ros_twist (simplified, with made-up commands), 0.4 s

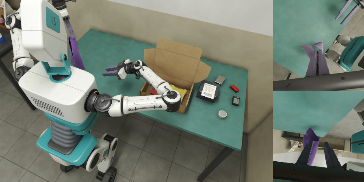R 355 -57 149, -7 88 -47, -100 -8 0, 36. L 388 169 335, -5 -21 -98, -67 -71 19, 3. Base. Camera -360 -579 1018, 58 25 -77, 40 -91 1

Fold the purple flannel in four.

right_twist: {linear: {x: 0.000, y: 0.000, z: 0.000}, angular: {x: 0.00, y: 0.00, z: 0.00}}
right_gripper: {position: 0.036}
left_twist: {linear: {x: -0.001, y: 0.017, z: 0.000}, angular: {x: -0.23, y: 0.33, z: 0.23}}
left_gripper: {position: 0.003}
cmd_vel: {linear: {x: 0.000, y: 0.000}, angular: {z: 0.000}}
